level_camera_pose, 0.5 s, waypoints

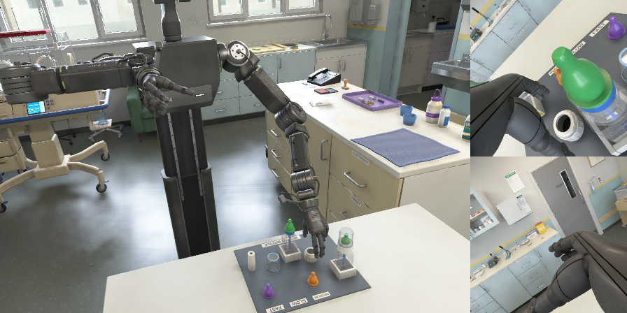R -140 187 698, 86 29 -42, -42 -7 -90, 81, tips 13 -10 103, 18 89 104, 3 90 105, -11 90 102, -24 88 86. L 193 720 798, 0 100 0, -25 0 97, 81, tips 12 10 103, 20 -88 105, 6 -89 105, -8 -34 55, -18 -32 50. Base. Camera 780, -3 44 90, 100 7 0
R465547425586529458458493410081t500500500i500500500m500500500r500500500l500500500 L548680449500600500475500597081t500500500i500500500m500500500r500500500l500500500 B500500500

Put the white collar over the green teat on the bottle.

R465547424 L548685450499600500475500597064t500489501i500509500m500513500
